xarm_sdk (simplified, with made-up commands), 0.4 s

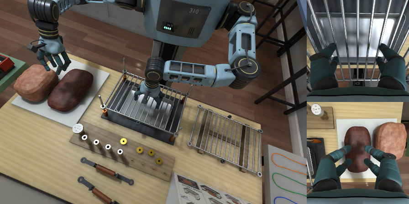R 353 -484 205, 33 -7 -94, -21 -98 0, 28, tips 19 -22 131, 19 22 131, -19 23 131, -19 -22 131. L 369 -77 112, 0 -1 -100, -21 -98 1, 95, tips 18 55 131, 19 -56 132, -19 -56 131, -19 55 132. Base. Camera 741 -85 744, -50 5 -87, -13 98 13
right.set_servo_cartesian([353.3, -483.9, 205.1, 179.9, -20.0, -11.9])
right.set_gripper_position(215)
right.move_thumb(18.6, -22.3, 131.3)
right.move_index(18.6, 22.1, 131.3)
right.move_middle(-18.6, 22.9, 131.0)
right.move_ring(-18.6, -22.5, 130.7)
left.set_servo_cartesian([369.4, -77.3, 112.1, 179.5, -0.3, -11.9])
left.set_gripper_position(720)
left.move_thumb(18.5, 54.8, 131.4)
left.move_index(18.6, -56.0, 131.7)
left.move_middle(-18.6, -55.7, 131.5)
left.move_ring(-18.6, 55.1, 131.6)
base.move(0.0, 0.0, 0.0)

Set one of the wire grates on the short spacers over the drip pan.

right.set_servo_cartesian([353.0, -483.9, 205.1, 179.9, -20.0, -11.9])
right.set_gripper_position(218)
right.move_thumb(18.6, -22.5, 131.4)
right.move_index(18.6, 22.4, 131.4)
right.move_middle(-18.6, 22.8, 131.3)
right.move_ring(-18.6, -22.4, 131.0)
left.set_servo_cartesian([369.5, -76.6, 75.6, 179.5, -0.4, -11.7])
left.set_gripper_position(613)
left.move_thumb(18.5, 48.8, 132.4)
left.move_index(18.6, -46.0, 132.7)
left.move_middle(-18.6, -45.7, 132.5)
left.move_ring(-18.6, 46.1, 132.6)
